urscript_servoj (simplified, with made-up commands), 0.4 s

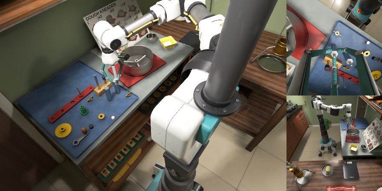R joints 86 48 -99 118 82 -81 -18, 511 -167 939, 0 1 -100, 1 100 1, 18, tips 0 -14 199, 13 8 199, -15 9 199. Torso joints 431. Base. Camera -73 263 1677, 43 -47 -78, -77 -63 -5
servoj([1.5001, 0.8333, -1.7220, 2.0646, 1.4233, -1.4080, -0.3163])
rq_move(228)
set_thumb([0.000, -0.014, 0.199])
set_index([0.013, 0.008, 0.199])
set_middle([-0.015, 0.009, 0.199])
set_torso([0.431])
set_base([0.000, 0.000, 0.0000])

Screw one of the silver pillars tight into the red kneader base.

servoj([1.5665, 0.8999, -1.6775, 2.0893, 1.5039, -1.4725, -0.4333])
rq_move(250)
set_thumb([0.000, -0.004, 0.195])
set_index([-0.001, -0.001, 0.194])
set_middle([0.000, -0.001, 0.194])
set_base([0.000, 0.000, 0.0001])
